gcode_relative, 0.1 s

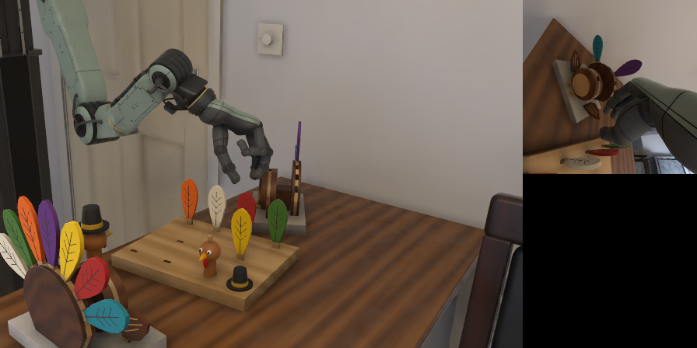R 657 -204 140, 30 -24 -92, 76 65 8, 28, tips 19 33 149, 31 80 150, 8 80 150, -13 48 80. Camera 925 -1184 477, -22 92 -32, 97 24 4

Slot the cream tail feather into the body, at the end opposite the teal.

G91 G1 X-6.4 Y-5.1 Z2.5 A-1.0 B-1.1 C3.4 S27.8
